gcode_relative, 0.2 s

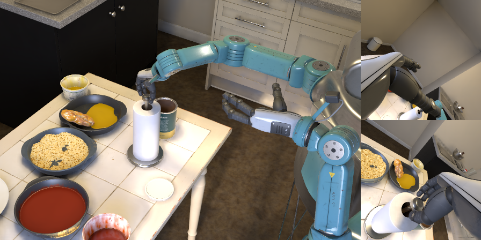R 573 -475 1036, 0 0 -100, 33 -94 0, 39, tips 15 19 124, 22 74 125, 4 72 125. L 469 63 1426, 0 -100 0, -99 0 12, 96, tips 15 12 123, 21 -106 124, 4 -106 125. Camera 900 816 2040, -26 -72 -64, -96 28 6

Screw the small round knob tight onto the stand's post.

T1 G91 G1 X-0.2 Y-0.1 Z0.0 A-0.1 B-0.1 C22.5 S38.1
T1 M100 (index) 0.0 -1.1 -0.2
T2 G91 G1 X0.0 Y-0.1 Z0.0
